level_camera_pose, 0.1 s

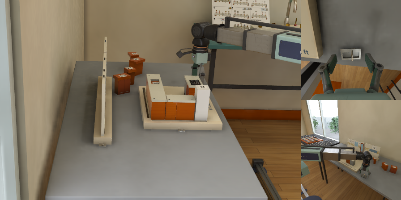R 249 714 2083, 0 100 0, -24 0 97, 78. Camera 717, 2 37 93, 100 -5 0
R562678771500600500476500597078

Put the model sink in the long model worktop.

R562681771500600500476500597078
